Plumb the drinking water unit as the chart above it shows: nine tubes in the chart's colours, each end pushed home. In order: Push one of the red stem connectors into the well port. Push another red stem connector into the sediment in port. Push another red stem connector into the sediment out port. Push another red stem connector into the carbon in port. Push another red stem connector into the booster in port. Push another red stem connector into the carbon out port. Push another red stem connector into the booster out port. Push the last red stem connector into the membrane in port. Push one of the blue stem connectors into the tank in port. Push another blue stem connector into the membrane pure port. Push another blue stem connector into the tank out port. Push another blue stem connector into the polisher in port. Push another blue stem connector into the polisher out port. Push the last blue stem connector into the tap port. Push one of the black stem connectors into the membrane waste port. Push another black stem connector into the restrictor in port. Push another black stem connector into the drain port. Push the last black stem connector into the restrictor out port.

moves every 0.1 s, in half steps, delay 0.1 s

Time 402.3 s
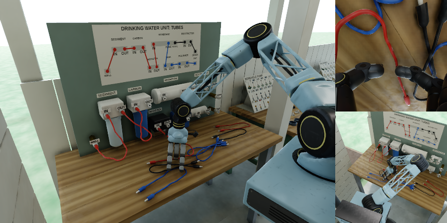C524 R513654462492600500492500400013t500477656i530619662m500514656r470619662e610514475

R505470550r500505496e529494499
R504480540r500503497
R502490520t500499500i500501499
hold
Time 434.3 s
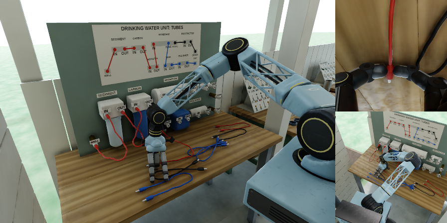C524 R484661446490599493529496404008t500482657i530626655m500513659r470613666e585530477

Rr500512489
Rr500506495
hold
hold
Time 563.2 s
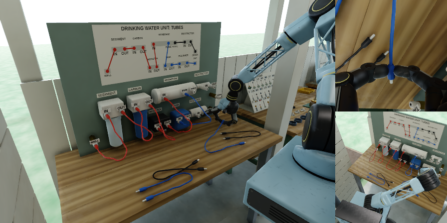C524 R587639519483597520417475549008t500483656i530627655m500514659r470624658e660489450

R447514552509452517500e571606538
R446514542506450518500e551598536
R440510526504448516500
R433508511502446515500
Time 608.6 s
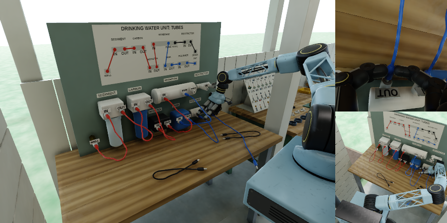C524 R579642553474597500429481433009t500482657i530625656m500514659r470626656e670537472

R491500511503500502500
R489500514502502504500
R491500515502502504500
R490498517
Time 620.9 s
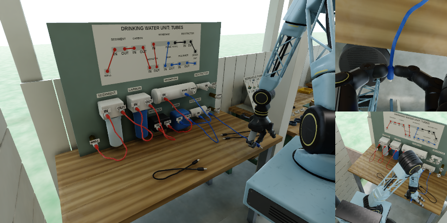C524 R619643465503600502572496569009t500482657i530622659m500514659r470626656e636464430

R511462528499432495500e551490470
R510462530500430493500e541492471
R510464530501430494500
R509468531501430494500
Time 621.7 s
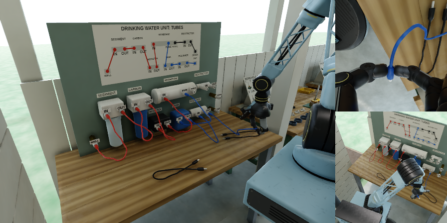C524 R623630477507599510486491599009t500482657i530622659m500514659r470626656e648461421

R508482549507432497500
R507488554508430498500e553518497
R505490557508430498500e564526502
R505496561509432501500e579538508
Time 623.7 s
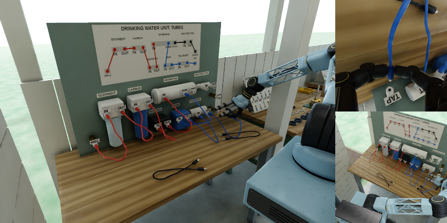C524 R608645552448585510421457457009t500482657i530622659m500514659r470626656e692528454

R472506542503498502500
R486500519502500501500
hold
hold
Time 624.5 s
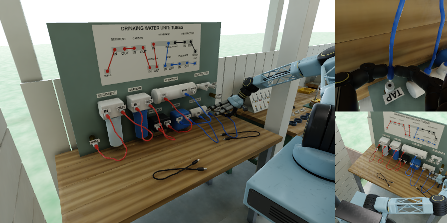C524 R603646561446584510423456455009t500482657i530622659m500514659r470626656e688537461

R488498523
R491498518
R493500515
hold
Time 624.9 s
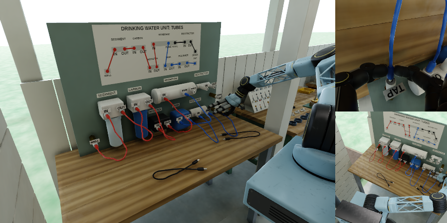C524 R600646565446584509423456455009t500482657i530622659m500514659r470626656e684540465

R498498503
R497498501
hold
hold
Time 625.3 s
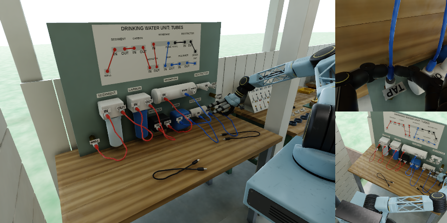C524 R600646565446584509423456455009t500482657i530622659m500514659r470626656e683539465

R498498508502500501500
R495496511505502503500
R493496515
R492498514503502502500
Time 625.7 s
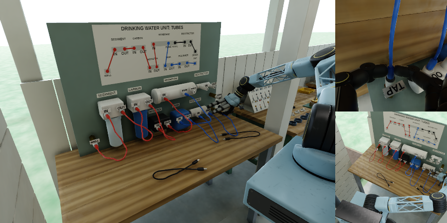C524 R600646567446583511423456455009t500482657i530622659m500514659r470626656e684540465

R489498519503502502500
R488498521
hold
R493498512
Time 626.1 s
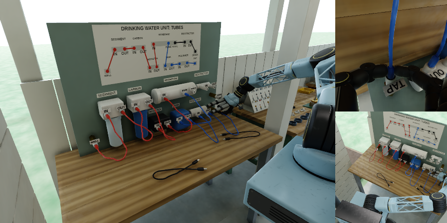C524 R599645568445583513423456455009t500483656i530622659m500514658r470626656e683541465

hold
hold
R498498503
R501498498
R502500497
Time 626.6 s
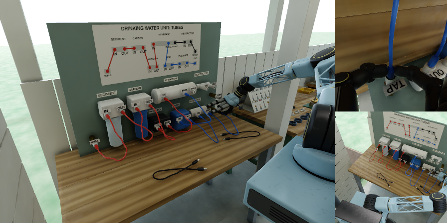C524 R599645568445582513423456454009t500482657i530622659m500514659r470626656e684540465

hold
R501500498
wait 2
Rt500508496i500503497m500487493
Rt500500499i500501500m500499500
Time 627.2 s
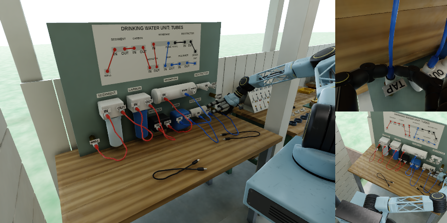C524 R599645568445583513423456454009t500482657i530622659m500514659r470626656e684540465

Rt500499500m500499500
Rm500500499
Rt500499499i500501500m500500499
Rm500500499
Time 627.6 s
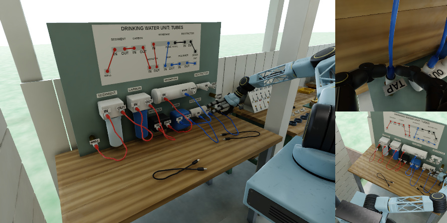C524 R599645568445582513423456455013t500481657i530623659m500517660r470626656e684540465

Rt500495500m500504500
Rt500492501i500501500m500507500r500499501
R497500501t500494501m500508500
Rt500497501m500504501
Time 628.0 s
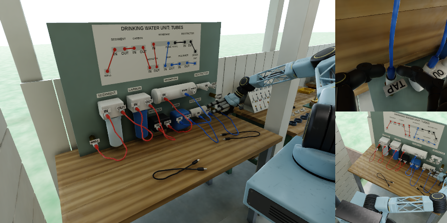C524 R599645568445582513423456455022t500476657i530623659m500521659r470626656e684540465

Ri500502498
Rm500499500
Rm500499500
hold
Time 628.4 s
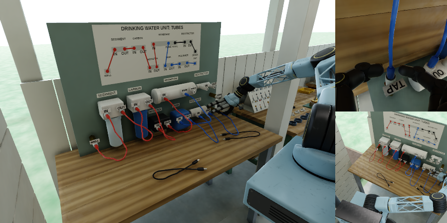C524 R599645568445582513423456455026t500474658i530625657m500524660r470625657e684540465

hold
R519486481
R535472458
R542468430501502498500
R532478412500506496500
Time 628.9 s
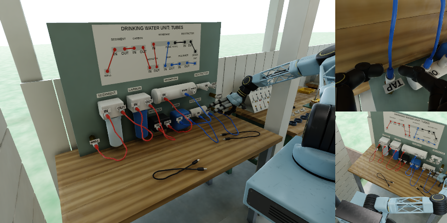C524 R605641561445583514422456455026t500474658i530625657m500523660r470625657e690534458

R518492396498508492500
R509498389498508492500
R502506384497508489500
R498510384497508489500
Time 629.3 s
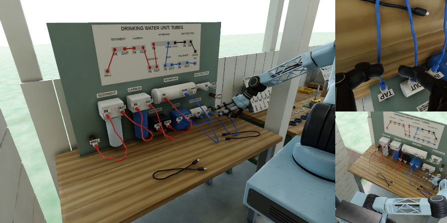C524 R607641542450585517418460459026t500474658i530625657m500523660r470625657e693520450

R492512383496510488500
R487514382495512490500
R480514383496514488500
R475514387496514488500
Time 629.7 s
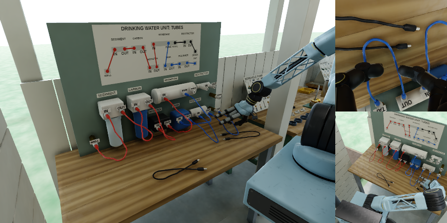C524 R605644515460589519411467469026t500474658i530625657m500523660r470625657e682496442

R472510403496514488500
R474508423496512491500e404436500
R476506436496510491500e405448503
R475506441495510492500
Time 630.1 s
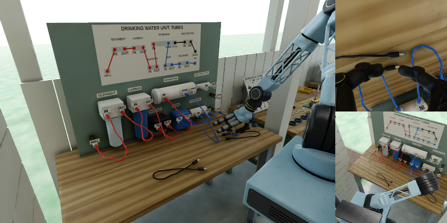C524 R601646499467592521407472477026t500474658i530625657m500523660r470625657e666484441

R473504448495510492500
R473504456497512493500
R474504458497510493500
R473504456497510493500
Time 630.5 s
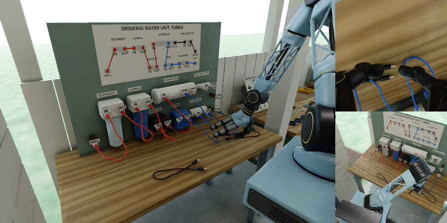C524 R595647488473594521404475486026t500474658i530625657m500523660r470625657e642474442

R474504458497512493500
R473504460497512493500
R469502462497512493500
R469502462497512493500
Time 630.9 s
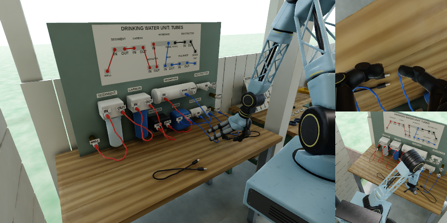C524 R590648480478595521402479495026t500474658i530625657m500523660r470625657e624470441

R469500462497514493500
R469502462497514493500
R466502463497516493500
R463500461497516493500
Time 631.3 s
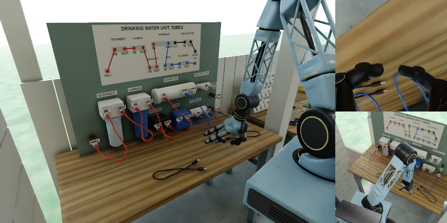C524 R584648472484596521402483505026t500474658i530625657m500523660r470625657e606468437

R462500463497516493500
R463500461497516493500
R460502462496518495500
R456500461496520495500
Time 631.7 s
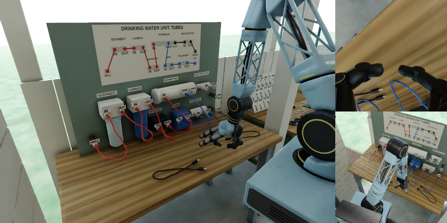C524 R577648465490597521402486516026t500474658i530625657m500523660r470625657e593467433

R454500460496520495500
R452500459497520493500
R452500459494520494500
R449498460494522494500
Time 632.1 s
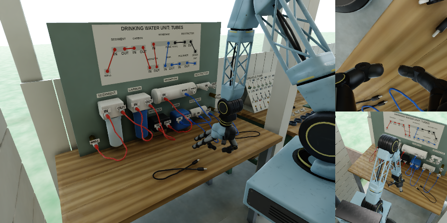C524 R569648457496598520405490530026t500474658i530625657m500523660r470625657e578467425

R448498462494524494500
R446498462496522495500
R442500465493524496500
R439500465493524496500e442508446
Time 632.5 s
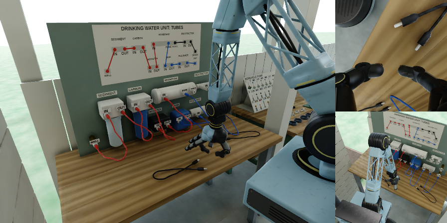C524 R557648449503599515412495548026t500474658i530625657m500523660r470625657e560467410

R434500474493526496500e446510451
R427498489493524496500e449514460
R427498509495520497500e457518474
R442500530497512498500
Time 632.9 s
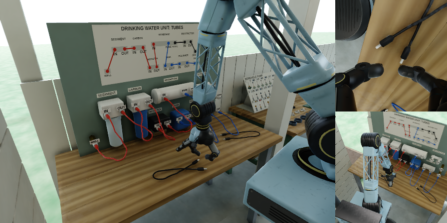C524 R544648446507599510421499561026t500474658i530625657m500523660r470625657e552469403

R463500538
R485498528
hold
R500500500
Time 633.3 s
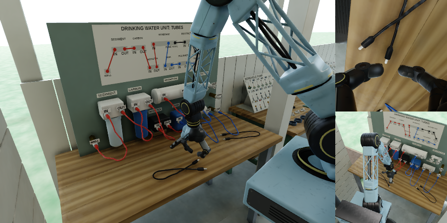C524 R538648451508599509423501564026t500474658i530625657m500523660r470625657e548472403

hold
hold
hold
R495520492500508500500
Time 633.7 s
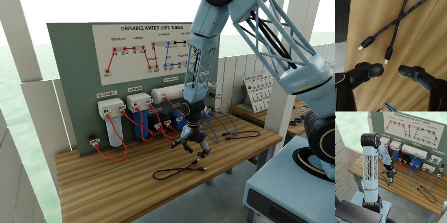C524 R538648451508599509423501564026t500474658i530625657m500523660r470625657e548472404

R492540486500516500500
R490552485500516500500
R493548489501512503500
R499542495
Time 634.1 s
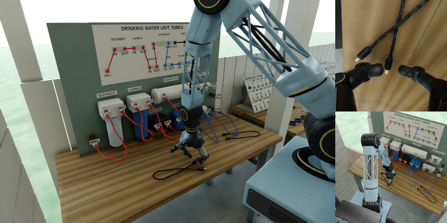C524 R536655449509599509429501570026t500474658i530625657m500523660r470625657e542477405

R501534498
R498520499
hold
R500504500t500500501
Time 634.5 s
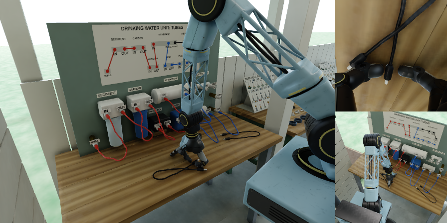C524 R536661449508599509430500571025t500474657i530625657m500523659r470625657e540481409

hold
hold
Rt500502501m500498501
Rt500504501m500496501
hold
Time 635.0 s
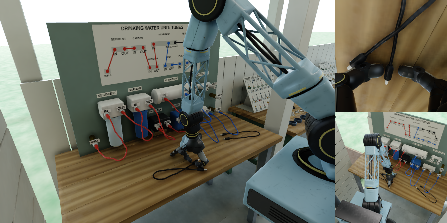C524 R536661449508599509430499571024t500475657i530625657m500522659r470625657e540481410

Rt500504501m500496501
Rm500496501
Rt500503501m500496501
R502504501m500496501
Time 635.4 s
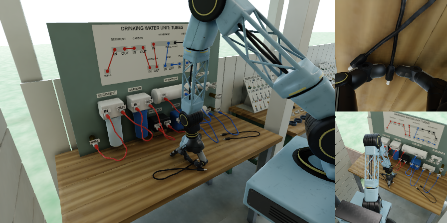C524 R536661448508599509430499571015t500479657i530625657m500517660r470625657e540481410

Rt500498500m500500501
Rt500504497i500496503m500491495r500497502
Rt500510494i500493506m500482489r500494505
Rt500515492i500493506m500476485r500493506
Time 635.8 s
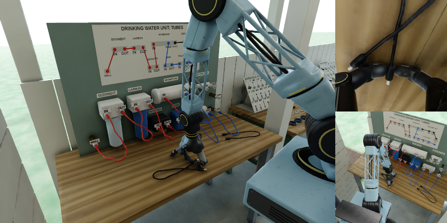C524 R536661449508599509430499571012t500480657i530624657m500515659r470624657e540481410

Ri500492506r500492506
Rt500516493m500477487r500492506
Ri500492506r500492506
Rt500515492i500492506r500492505
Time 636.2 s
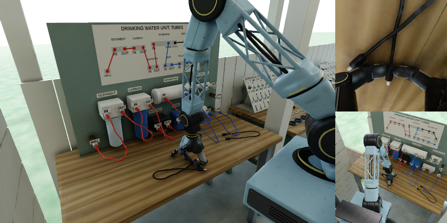C524 R536661449507599509430498571009t500481656i530621659m500513658r470615665e540481410

Rm500476485r500492505
R503504499498500496500i500492506r500492505
R502504497r500492505
hold
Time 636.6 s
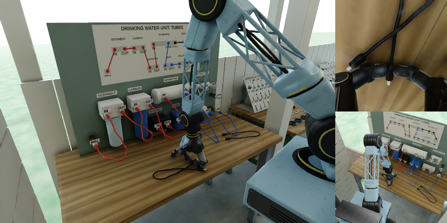C524 R536661449507599510430498571008t500482657i530620661m500513659r470611668e540481410

Ri500506495r500506496
Ri500511490r500514489
Ri500511490r500514489
Rr500514488
